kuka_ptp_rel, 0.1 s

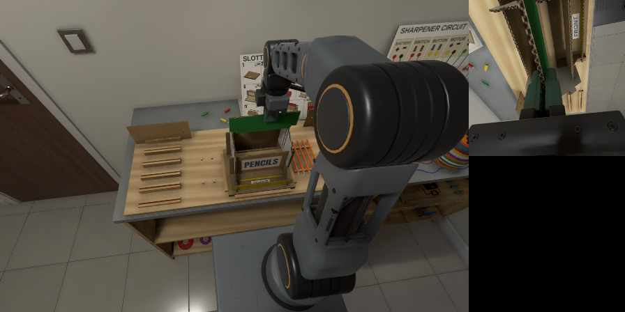R joints 2 9 109 0 63 88, 459 -15 294, 0 0 -100, -100 1 0, 3. Torso joints 586. Base. Head -8 55. Camera 11 157 752, 57 -8 -82, -14 -99 0

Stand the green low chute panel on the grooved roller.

PTP_REL {A1 -0.17, A2 0.15, A3 0.17, A4 -0.01, A5 -0.31, A6 0.17}
GRIP(0.4)
